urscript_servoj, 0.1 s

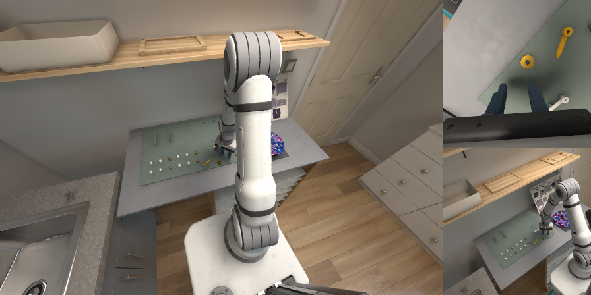R joints 12 26 129 1 25 -146, 452 -81 47, 0 1 -100, 73 68 1, 35. Torso joints 578. Base. Head -21 50. Camera -4 122 705, 60 -23 -76, -36 -93 0
servoj([0.2096, 0.4586, 2.2510, 0.0254, 0.4319, -2.5524])
rq_move(174)
set_torso([0.578])
set_base([0.000, 0.000, 0.0000])
set_head([-0.3718, 0.8693])

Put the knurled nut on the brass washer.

servoj([0.1289, 0.4688, 2.2779, 0.0151, 0.3893, -2.7486])
set_base([0.000, 0.000, -0.0001])
